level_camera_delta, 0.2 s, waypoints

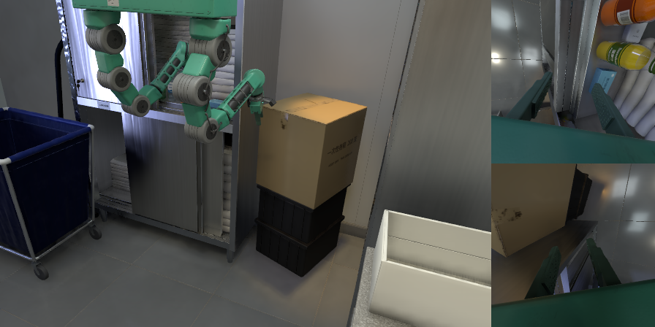R 92 549 1669, 17 91 38, -18 41 -89, 46. L -264 488 1937, 13 93 35, 48 -37 80, 71. Base. Camera 729, 2 43 90, 100 -4 0

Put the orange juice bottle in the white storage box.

R460460520501434459501 L450450560527569526500
